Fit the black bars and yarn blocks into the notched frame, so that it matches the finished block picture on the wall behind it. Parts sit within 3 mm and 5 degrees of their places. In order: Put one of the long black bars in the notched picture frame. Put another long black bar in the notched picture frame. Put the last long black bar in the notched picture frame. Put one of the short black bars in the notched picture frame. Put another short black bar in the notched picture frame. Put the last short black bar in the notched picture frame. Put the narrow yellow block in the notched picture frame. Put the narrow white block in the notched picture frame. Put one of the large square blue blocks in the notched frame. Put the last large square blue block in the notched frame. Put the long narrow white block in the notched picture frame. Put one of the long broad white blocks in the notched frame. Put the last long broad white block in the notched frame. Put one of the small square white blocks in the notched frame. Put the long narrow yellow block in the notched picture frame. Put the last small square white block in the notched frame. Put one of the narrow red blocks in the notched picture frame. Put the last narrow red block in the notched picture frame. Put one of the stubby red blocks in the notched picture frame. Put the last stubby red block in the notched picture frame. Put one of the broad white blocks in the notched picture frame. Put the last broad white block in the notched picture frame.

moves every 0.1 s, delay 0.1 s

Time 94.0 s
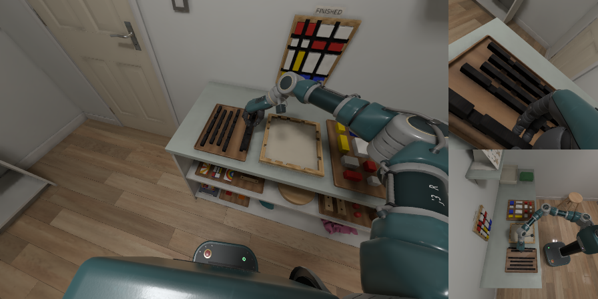C554 R536619369501600501405501531011t515534624i524560625m506560625r491540558l479540552e597559292

R552499483e525500475
R552499483e522503475
R552499483r500501499l500501499e520502475
R552500483500500500500e518500476
R549499483
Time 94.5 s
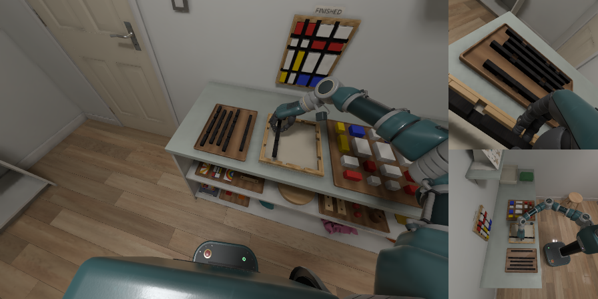C554 R567619359500600501405500531011t515534624i524560625m506560625r490542557l478541551e612559275

R544499485
R537502488
R530506490
R520509493500500500500
R511511495
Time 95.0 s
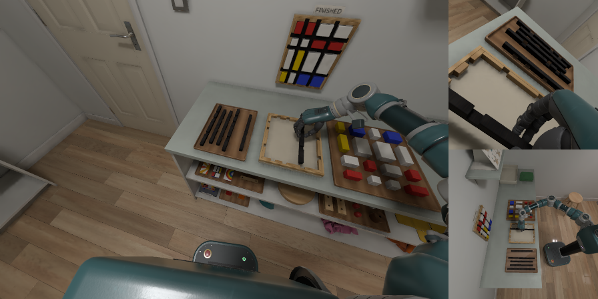C554 R588620353500600501405500531011t515534624i524560625m506560625r490542556l478542551e616560268

R504508497
hold
hold
hold
R498502500499499500500
